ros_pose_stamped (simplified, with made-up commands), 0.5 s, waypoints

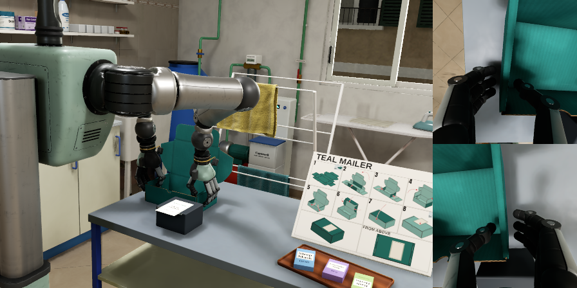R 586 -155 54, 14 3 -99, -2 -100 -4, 30, tips 0 -25 145, 23 23 147, 0 23 147, -23 23 147. L 587 69 55, 13 -6 -99, 0 -100 6, 30, tips 0 25 145, 23 -23 146, 0 -23 146, -23 -23 147. Base. Camera -708 -869 639, 86 44 -25, 47 -88 5
right_pose: {position: {x: 0.5864, y: -0.1547, z: 0.0544}, orientation: {x: -0.997, y: 0.013, z: -0.068, w: 0.017}}
right_gripper: {position: 0.0301}
right_thumb: {thumb_x: 0.0000, thumb_y: -0.0250, thumb_z: 0.1448}
right_index: {index_x: 0.0230, index_y: 0.0230, index_z: 0.1466}
right_middle: {middle_x: 0.0000, middle_y: 0.0228, middle_z: 0.1466}
right_ring: {ring_x: -0.0230, ring_y: 0.0231, ring_z: 0.1467}
left_pose: {position: {x: 0.5873, y: 0.0690, z: 0.0550}, orientation: {x: 0.997, y: 0.001, z: 0.066, w: 0.031}}
left_gripper: {position: 0.0301}
left_thumb: {thumb_x: 0.0000, thumb_y: 0.0248, thumb_z: 0.1447}
left_index: {index_x: 0.0230, index_y: -0.0234, index_z: 0.1461}
left_middle: {middle_x: 0.0000, middle_y: -0.0230, middle_z: 0.1463}
left_ring: {ring_x: -0.0230, ring_y: -0.0232, ring_z: 0.1467}
base: {forward: 0.0000, left: 0.0000, turn_left: 0.000}

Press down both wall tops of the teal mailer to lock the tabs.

right_pose: {position: {x: 0.5952, y: -0.1726, z: 0.1017}, orientation: {x: -0.995, y: 0.013, z: -0.092, w: 0.024}}
right_thumb: {thumb_x: 0.0000, thumb_y: -0.0248, thumb_z: 0.1448}
right_index: {index_x: 0.0230, index_y: 0.0229, index_z: 0.1466}
right_middle: {middle_x: 0.0000, middle_y: 0.0228, middle_z: 0.1470}
right_ring: {ring_x: -0.0230, ring_y: 0.0230, ring_z: 0.1468}
left_pose: {position: {x: 0.5976, y: 0.0872, z: 0.0998}, orientation: {x: 0.995, y: 0.001, z: 0.092, w: 0.036}}
left_gripper: {position: 0.0299}
left_thumb: {thumb_x: 0.0000, thumb_y: 0.0254, thumb_z: 0.1443}
left_index: {index_x: 0.0230, index_y: -0.0236, index_z: 0.1460}
left_middle: {middle_x: 0.0000, middle_y: -0.0229, middle_z: 0.1463}
left_ring: {ring_x: -0.0230, ring_y: -0.0234, ring_z: 0.1466}
base: {forward: 0.0000, left: 0.0001, turn_left: 0.000}
